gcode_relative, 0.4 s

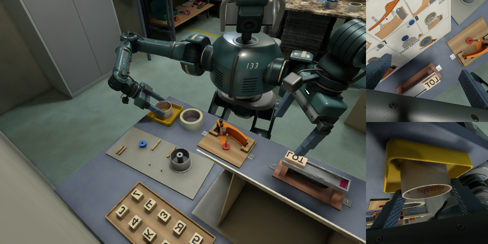R 306 -253 901, -39 60 -70, -84 -54 0, 75. L 461 245 1128, 14 -22 -96, -84 -55 0, 110. Base. Camera 869 229 1513, -59 -40 -70, -49 87 -7

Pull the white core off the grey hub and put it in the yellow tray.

T1 G91 G1 X0.5 Y-0.3 Z0.0 A0.0 B0.0 C0.0 S90.7
T2 G91 G1 X0.6 Y-0.2 Z0.1
